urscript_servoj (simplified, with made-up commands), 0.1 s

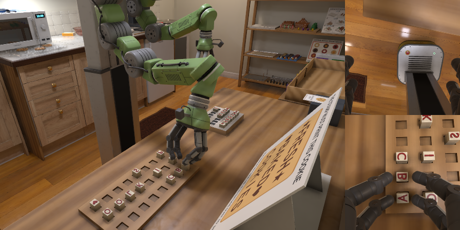R joints 18 12 38 52 112 120 -54, 531 -466 59, -8 -46 -88, -99 16 0, 25, tips 18 -20 146, 18 21 147, -18 20 147, -18 -20 147. L joints -4 -59 89 86 114 155 -153, 343 181 127, 0 0 -100, 0 -100 0, 126, tips 18 74 147, 18 -74 147, -18 -74 147, -18 74 147. Torso joints 770. Base. Camera 773 -978 486, -42 78 -46, 89 46 -2
right: servoj([0.3151, 0.2067, 0.6693, 0.9125, 1.9469, 2.0882, -0.9460])
right: rq_move(204)
right: set_thumb([0.018, -0.020, 0.146])
right: set_index([0.018, 0.021, 0.147])
right: set_middle([-0.018, 0.020, 0.147])
right: set_ring([-0.018, -0.020, 0.147])
left: servoj([-0.0613, -1.0259, 1.5472, 1.4927, 1.9890, 2.7040, -2.6620])
left: rq_move(0)
left: set_thumb([0.018, 0.074, 0.147])
left: set_index([0.018, -0.074, 0.147])
left: set_middle([-0.018, -0.074, 0.147])
left: set_ring([-0.018, 0.074, 0.147])
set_torso([0.770])
set_base([0.000, 0.000, 0.0000])

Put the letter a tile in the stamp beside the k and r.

right: servoj([0.3169, 0.2115, 0.6573, 0.9100, 1.9557, 2.0743, -0.9350])
right: rq_move(205)
right: set_middle([-0.018, 0.020, 0.146])
set_base([0.000, 0.000, 0.0002])
